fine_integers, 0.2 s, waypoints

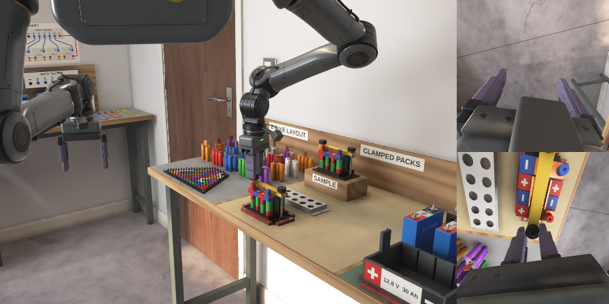R 291 -293 112, 0 0 -100, -69 72 0, 24. L 261 187 184, 0 0 -100, 0 -100 0, 94. Base. Camera -907 2 523, 95 -17 -27, -18 -98 -2
29054,-29296,11164,-11751,29119,31,2444,26072,18689,18425,-31414,1,2,9400,0,0,0

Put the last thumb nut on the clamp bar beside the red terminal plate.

29044,-29399,11067,-4072,31125,29,1465,26066,18670,18454,-31416,1,-1,9400,3,0,0
